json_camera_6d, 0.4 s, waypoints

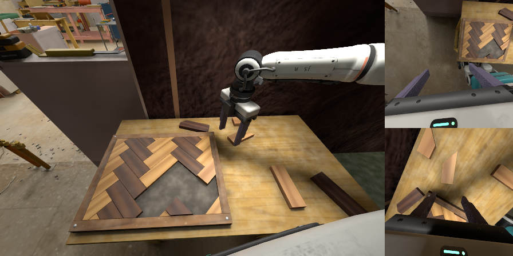R 143 23 538, 0 70 71, 45 64 -63, 82. L -436 -50 106, 0 70 72, 97 -17 17, 128. Base. Head -14 46. Camera 490, 0 -70 -72
{"right": {"position": [0.143, 0.023, 0.538], "rotation": [0.895, -0.318, 0.312, 0.446, 0.639, -0.627], "gripper": 0.082}, "left": {"position": [-0.436, -0.050, 0.106], "rotation": [-0.242, -0.698, 0.674, 0.970, -0.174, 0.168], "gripper": 0.128}, "base": [0.000, 0.000, 0.000], "head": [-0.244, 0.802]}

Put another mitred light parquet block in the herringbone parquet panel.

{"right": {"position": [0.229, -0.058, 0.640], "rotation": [0.996, -0.061, 0.057, 0.084, 0.716, -0.693], "gripper": 0.082}, "left": {"position": [-0.436, -0.050, 0.106], "rotation": [-0.242, -0.697, 0.675, 0.970, -0.174, 0.168], "gripper": 0.128}, "base": [0.000, 0.000, 0.000], "head": [-0.244, 0.802]}
